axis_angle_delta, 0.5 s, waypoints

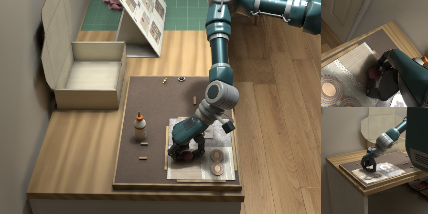R 492 47 804, 0 0 -100, 95 30 0, 17, tips 17 24 106, 17 68 108, 6 44 65, -10 42 57, -22 42 52. Base. Camera 507 1067 1833, 4 -77 -63, -100 -3 -3

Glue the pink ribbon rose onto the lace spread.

position: 0.0 0.0 -0.1; rotation: -0.37 -0.41 0.83 0.5; gripper: 1.3; thumb: -0.1 0.1 0.0; index: 0.1 -0.4 -0.1; middle: 0.0 0.0 0.0; ring: 0.0 0.0 0.0; little: 0.1 -0.1 0.1
base: 0.0 -0.1 0.0
